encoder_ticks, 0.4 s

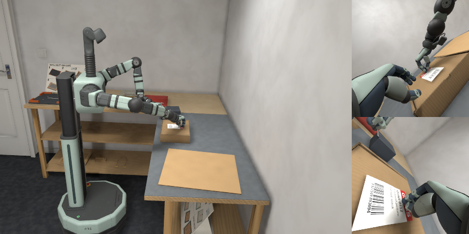R joints 91 29 64 75 7 -2 -84, 658 -55 71, 27 24 -93, 64 68 36, 0, tips 11 38 100, 20 40 105, 2 42 105, -11 42 102. L joints 119 12 7 120 -52 49 -59, 524 55 116, 44 -41 -80, -78 28 -56, 20, tips 13 -23 104, 20 -56 105, 5 -56 105, -9 -34 55. Torso joints 741. Base. Camera 367 -1723 831, 14 91 -38, 99 -13 5
3087,2379,2775,2898,2130,2022,1089,0,11,38,100,20,40,105,2,42,105,-11,42,102,3407,2188,2127,3419,1452,2603,1373,20,13,-23,104,20,-56,105,5,-56,105,-9,-34,55,741,0,0,2048

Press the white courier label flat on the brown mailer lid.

3102,2430,2761,3011,2124,2084,1087,0,10,41,99,20,40,105,3,40,105,-11,42,102,3621,2232,1913,3474,1516,2301,1309,21,12,-23,104,20,-56,106,5,-57,105,-9,-33,55,741,0,0,2048
